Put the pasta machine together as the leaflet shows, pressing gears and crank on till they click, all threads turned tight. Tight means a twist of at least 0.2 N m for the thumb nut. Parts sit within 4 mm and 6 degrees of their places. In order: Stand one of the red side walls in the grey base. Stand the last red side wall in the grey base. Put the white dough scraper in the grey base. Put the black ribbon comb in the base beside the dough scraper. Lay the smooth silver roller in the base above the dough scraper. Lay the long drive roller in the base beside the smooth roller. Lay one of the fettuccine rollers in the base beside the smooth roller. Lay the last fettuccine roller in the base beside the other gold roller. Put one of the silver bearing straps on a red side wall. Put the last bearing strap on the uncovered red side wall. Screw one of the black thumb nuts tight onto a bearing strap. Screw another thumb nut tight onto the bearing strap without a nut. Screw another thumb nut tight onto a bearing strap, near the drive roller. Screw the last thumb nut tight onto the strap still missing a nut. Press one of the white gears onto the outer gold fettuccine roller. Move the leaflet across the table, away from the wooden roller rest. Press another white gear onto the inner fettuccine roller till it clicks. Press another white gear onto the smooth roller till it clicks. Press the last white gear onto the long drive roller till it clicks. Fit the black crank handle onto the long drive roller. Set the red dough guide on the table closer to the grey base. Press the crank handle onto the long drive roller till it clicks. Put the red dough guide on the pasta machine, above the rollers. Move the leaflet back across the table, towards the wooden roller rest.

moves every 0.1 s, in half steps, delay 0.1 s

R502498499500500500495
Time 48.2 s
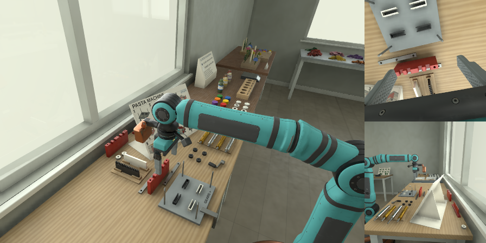C532 R493639397500600500458500409110

R501498502500492500500
R498502508500480500491
R493504517500462500500
R489508524500444500490
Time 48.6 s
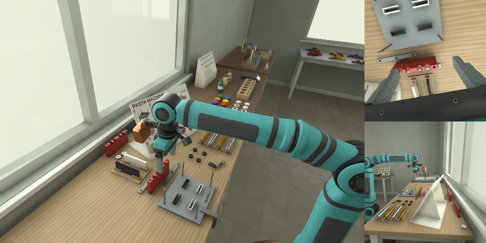C532 R492639398500600500464500407096

R488510528500432500500
R487512532500426500490
R487512532500424500500
R487512532500422500490
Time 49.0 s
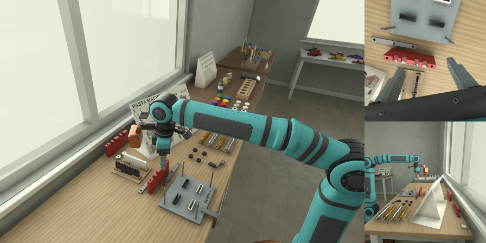C532 R490641403500600500505500400076

R487512532500422500500
R487512532500424500490
R487514532500424500500
R487516532499424502492
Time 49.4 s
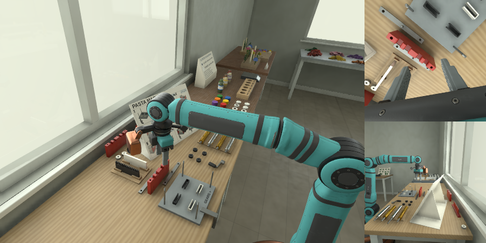C532 R487644409500600500550500413056

R487524530499426502500
R488534528500432500497
R491550524500444500500
R493564517500460500500
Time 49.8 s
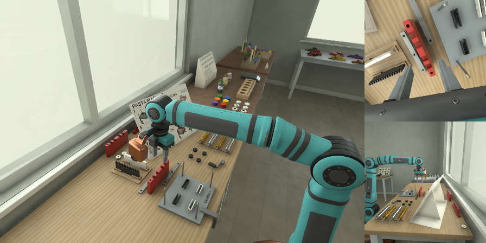C532 R484649414500600500582500443045

R497564510500476500500
R499554504502488501500
R502534501
R502516499
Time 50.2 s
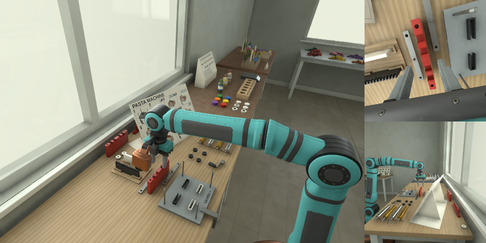C532 R483660416500600500590500457045

hold
hold
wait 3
R502494499
hold
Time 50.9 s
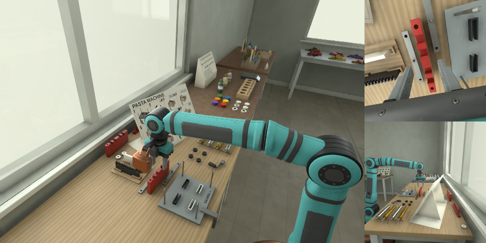C532 R483661416500600500590500456045

hold
hold
R502500499500500500495
R502512499
R502526499500500500492
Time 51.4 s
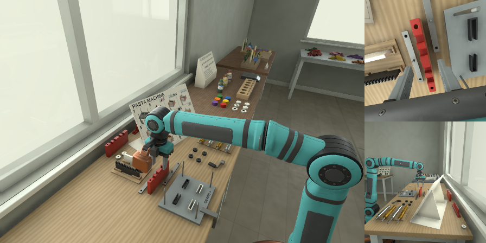C532 R484661416500600500590500456040

R502540501
R502548501500500500496
R501546498
R501536498
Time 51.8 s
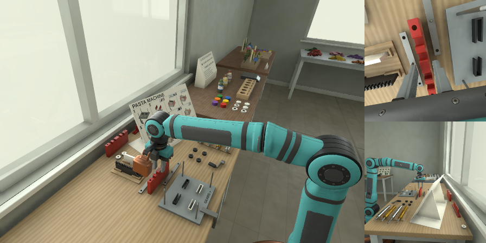C532 R484667416500600500590500456028

R501520498
hold
hold
R502498499500500500472
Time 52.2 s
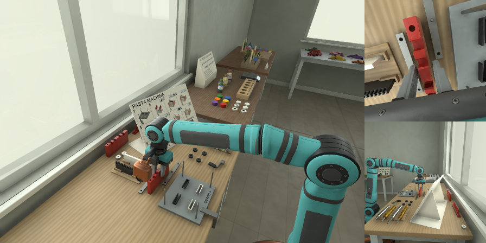C532 R484672416500600500590500456028

hold
hold
hold
hold
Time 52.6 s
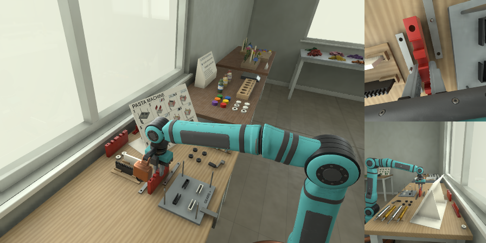C532 R484672416500600500590500457016

hold
R502484501
R505468505500502500500
R515448521500514500500
R527438537500524500500
R534444549500532500500
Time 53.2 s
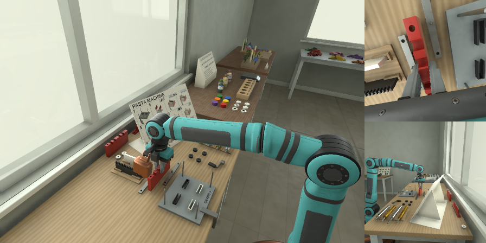C532 R485667418500600500588500453016

R535456554500534500500
R540466557500540500500
R546468563500546500500
R558462566502558501500
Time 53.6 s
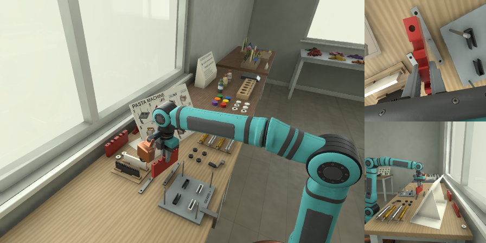C532 R491660428500600500575499434016

R566458567502566501500
R573452552502574501500
R574450534500574500500
R572446502500576500500
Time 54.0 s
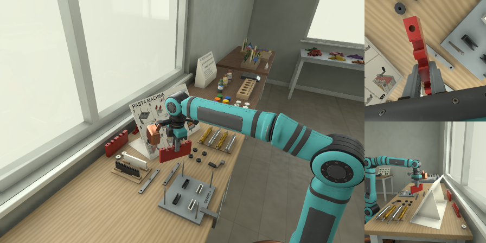C532 R502654439500600500543500409016

R572444473500574500500
R569442441502572499500
R565442417502568499500
R558448404500564500500
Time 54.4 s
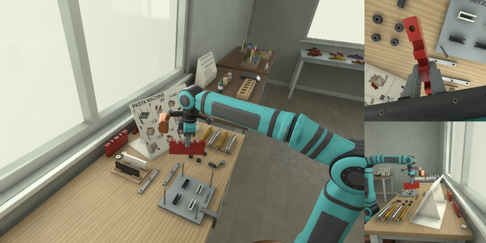C532 R515645434500600500498500400016

R554456405500560500500
R545478421500550500500
R534498441500536500500
R520520466500520500500
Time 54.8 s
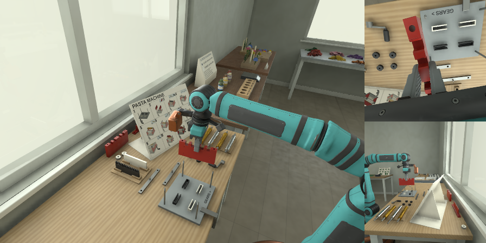C532 R524639419500600500464500407016

R511526484
R504520495
hold
hold
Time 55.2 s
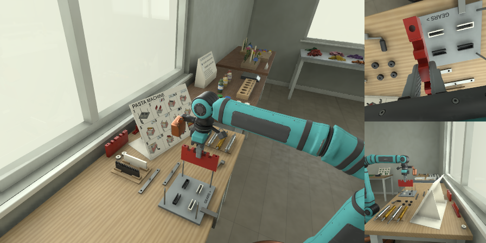C532 R526643416500600500458500409016

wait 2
R502498501500502500500
R502500501
R502504499
R501506498
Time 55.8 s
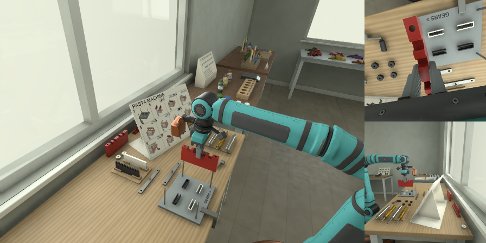C532 R526644416500600500458500409016

R501508498
R501508498
R502508499
R502506499
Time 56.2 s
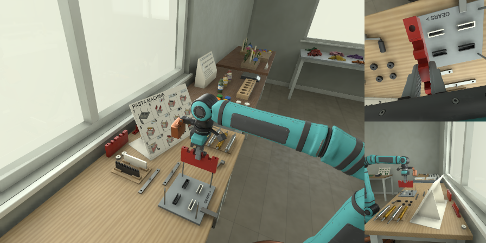C532 R525646416500600500457500410016

R502508499
R502506499
R502506501
hold
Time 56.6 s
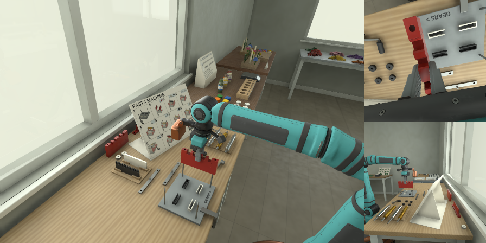C532 R526648416500600500457500410016

R499498502
R498496499
R499498496
R502498494
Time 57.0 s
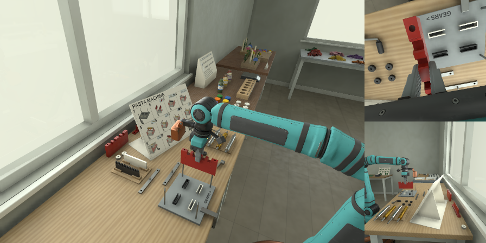C532 R525649416500600500458500409016

R504498495
R507498498
R506496502
R503496503
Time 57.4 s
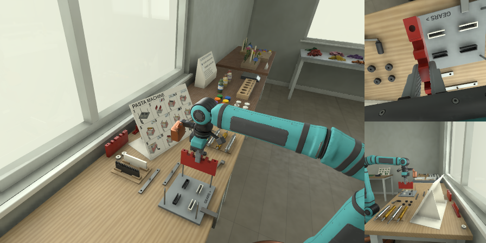C532 R526649415500600500458500409016

R502498501498500499500
R501502498
R501504498
R501504498
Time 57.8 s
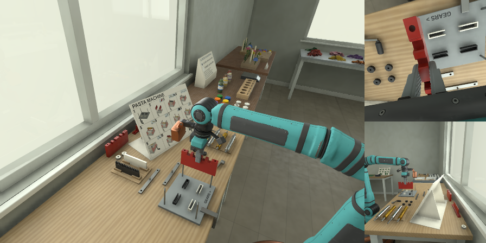C532 R526649416500600499458499409016

hold
hold
hold
R502514499
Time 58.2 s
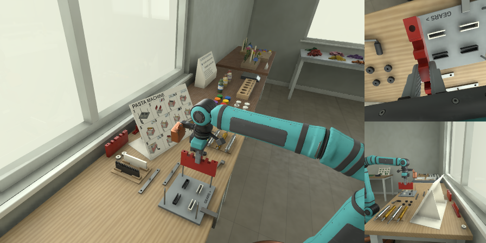C532 R525651416500600499457500410016

R502536499
R501560498
R501570498
R501566498
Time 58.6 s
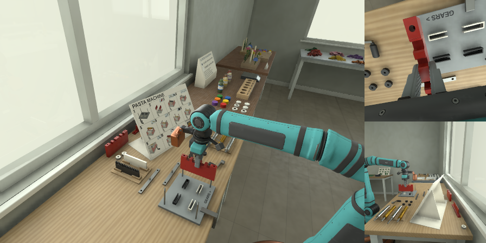C532 R525658416500600499457500410016

R502556499
R502538499
R502526499
hold
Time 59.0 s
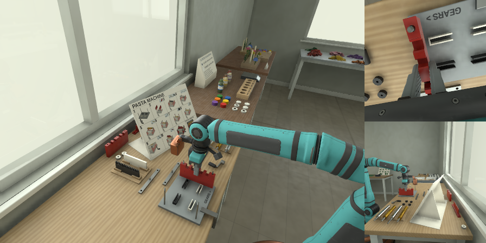C532 R525668416500600499457500410016

R502502499
hold
hold
R501496498
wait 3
R502498499500500500512
hold
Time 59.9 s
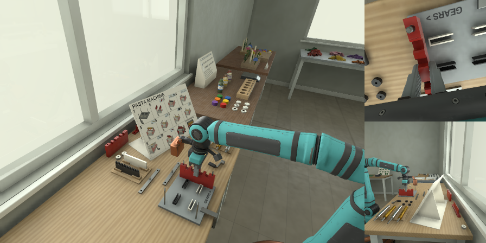C532 R525669416500600499458500409016

hold
hold
R500492500
R500476500
R499460498
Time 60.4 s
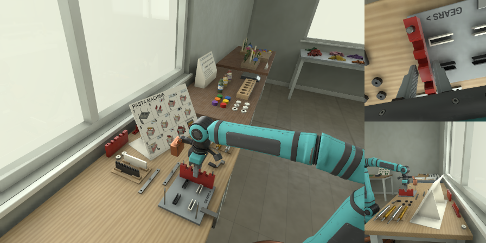C532 R525669416500600499458500409028

R491454493502502501500
R473460484502508501500
R442472471502516499500
R412482458502524499500
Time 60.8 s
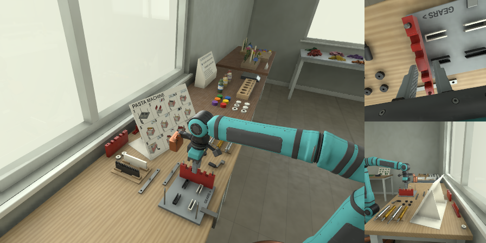C532 R523662414500600500455500411028

R393490446505528497500
R385494442504530499500
R382494439504532499500
R382496441504532501497
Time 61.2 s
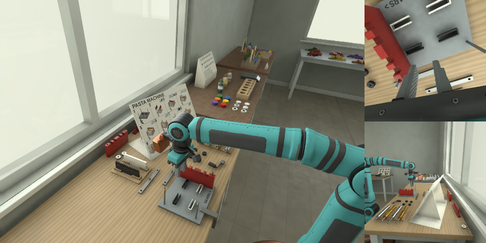C532 R504660405502600503441503420028

R382498441506532500500
R380498445506532502500
R377498448506534502500
R375498456506536502500
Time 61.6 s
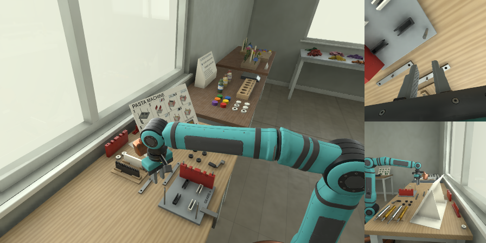C532 R483660395503600506426506433025

R374498468506538500500
R373498485506542500500
R373498507508546502500
R377498531510548503500
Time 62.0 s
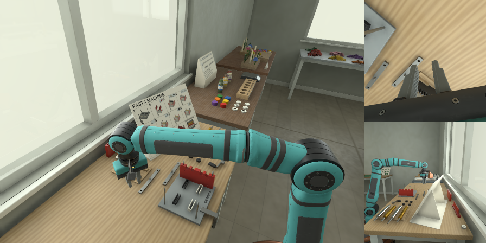C532 R460660389505599509412509454025

R387498559511548505500
R404498583509548505500
R422496605509546505500
R439496618510542503500
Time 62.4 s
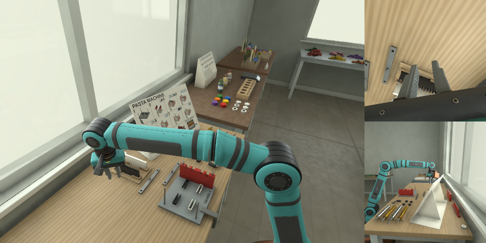C532 R440660400506599513402509482025

R454496626510538503500
R465498631509534505500
R472498634509532505500
R477498633507532504500
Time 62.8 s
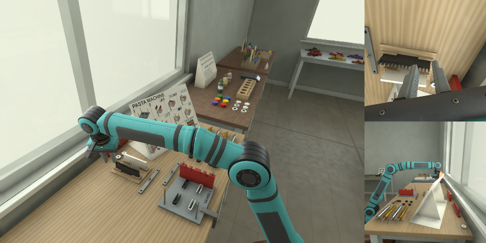C532 R431660422508598517400507506025

R477496633507532504500
R476496635509530505500
R475496632509530505500
R476498626509530505500
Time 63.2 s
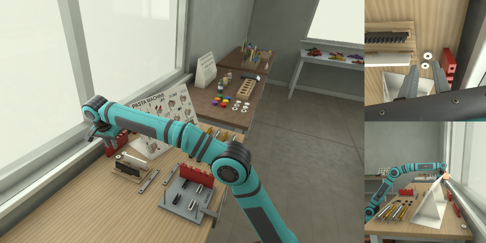C532 R426659445509598519403504525025

R480498615507528504500
R483502595508522502500
R492506564506514502500
R496512534
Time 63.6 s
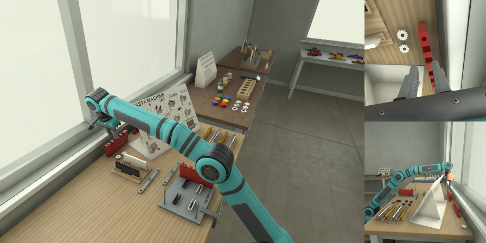C532 R422660465510597522409501541025

R502508513
hold
hold
hold
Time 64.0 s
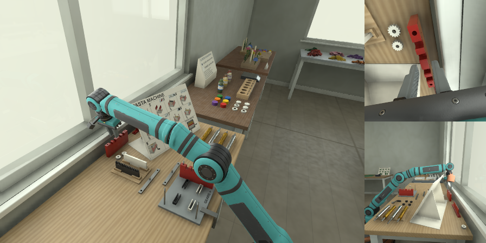C532 R421662468510597523409500542025

R502488499495500503500
R504480501490500505500
R507480506483500508500
R509486507478500510500
R508494509473500513500
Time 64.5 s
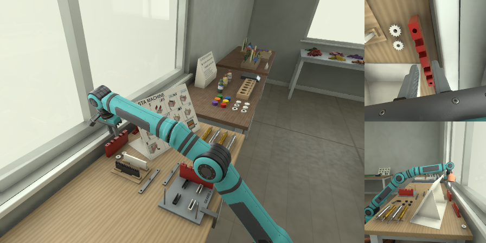C532 R422659469508598518409500542025

R510496509473500513500
R509504507478498510500
R506512502
R502512499495500503500
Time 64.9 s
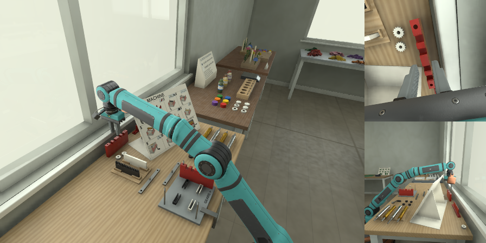C532 R423659470501600503409500542025

hold
hold
hold
R502510499
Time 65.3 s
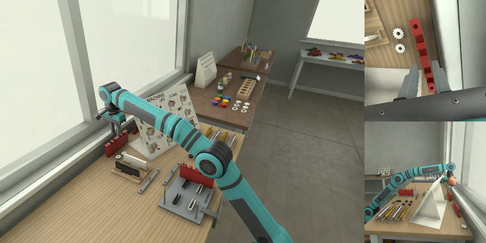C532 R423661470500600500409500542025

R502524499
R502540499
R501546498
R501544496
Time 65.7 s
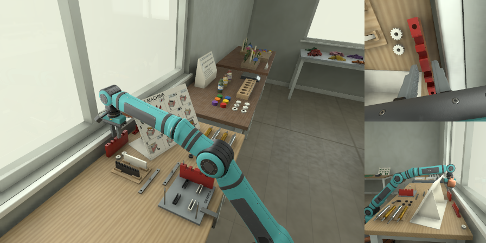C532 R423666471500600500409500542025

R501534496
R502518499
R502506499
hold
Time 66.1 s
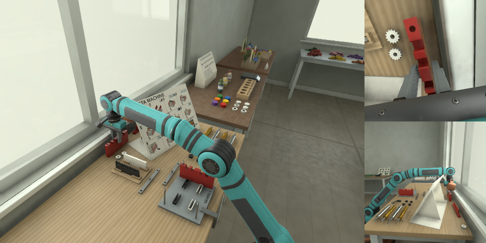C532 R423672470500600500409500542025

R501498498500500500475
hold
hold
hold
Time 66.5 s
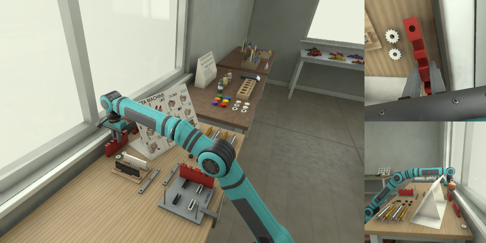C532 R423672470500600500409500542016

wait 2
R501482496
R501466490500498500500
R502450465500490500500
R504442435500482500500
R503446401500474500500
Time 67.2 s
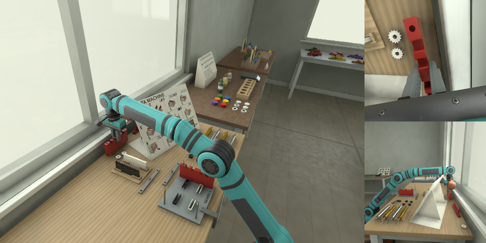C532 R423668469500600500409500540016

R503456380500470500500
R502468370499466502500
R502474368499464502500
R504474368499464502500
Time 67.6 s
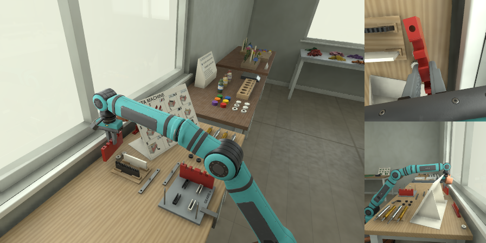C532 R423661450500600500403500524016

R507474367500464500500
R513474368500464500500
R520474371500462500500
R532472374500460500500
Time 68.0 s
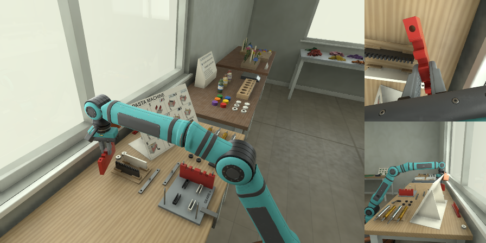C532 R424658427500600500400500502016

R541470377500458500500
R554468382500456500500
R565466390500456500500
R580464400500456500500
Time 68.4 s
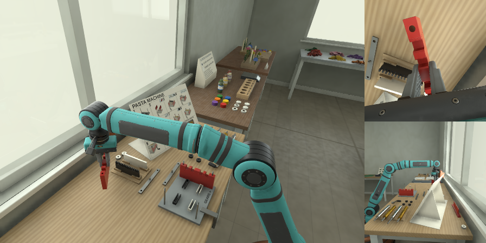C532 R431654404500600501403500476016

R594464412498456499500
R608464429498456499500
R615464441498458499500
R623464456500460500500
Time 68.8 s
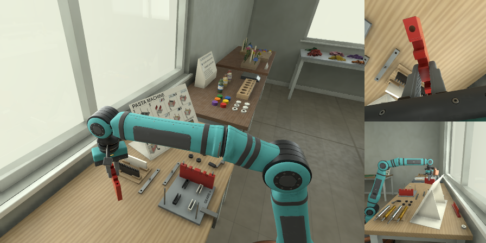C532 R446649388500600500413500450016

R626464467500462500500
R629466479499464502500
R630466483500466500500
R631468485500466500500
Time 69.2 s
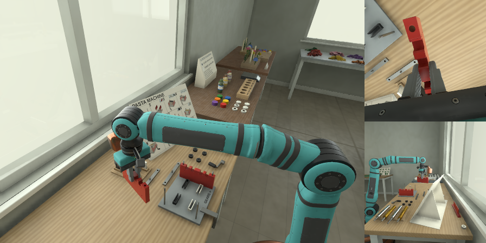C532 R468644381500600500428500431016

R632468483500466500500
R629472485500466500500
R625476484500466500500
R608492487500472500500
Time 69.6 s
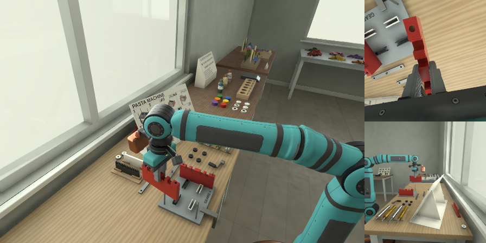C532 R491639379499600500444500417016

R584508489500478500500
R552524494501486498500
R524528496
R508520500
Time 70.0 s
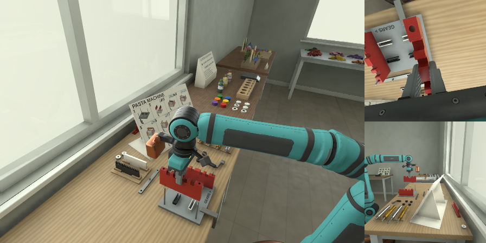C532 R507640377499600500457500410016

hold
R502498499
hold
hold
